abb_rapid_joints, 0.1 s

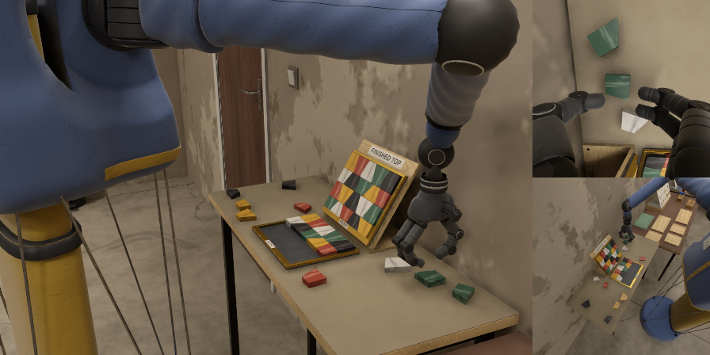R joints 85 71 -113 108 -64 -10 -36, 585 -531 57, -1 0 -100, -94 33 1, 47, tips 0 -35 159, 15 34 160, -15 34 160. Torso joints 843. Base. Camera -412 -1162 669, 60 73 -33, 76 -64 -4
MoveAbsJ [84.6,71.2,-113.4,108.4,-63.5,-10.4,-35.7], vmax, fine, tool0;
g_MoveTo 46.7;
Set_thumb [0.0,-35.3,158.5];
Set_index [15.2,33.9,160.4];
Set_middle [-15.2,33.9,160.3];
Set_torso [842.7];
Set_base [0.0,0.0,0.0];

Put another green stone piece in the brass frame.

MoveAbsJ [84.0,71.3,-113.4,107.4,-62.5,-10.6,-37.2], vmax, fine, tool0;
g_MoveTo 46.8;
Set_thumb [0.0,-35.5,158.5];
Set_index [15.2,34.0,160.3];
Set_middle [-15.2,34.0,160.2];
Set_base [0.1,0.0,0.0];
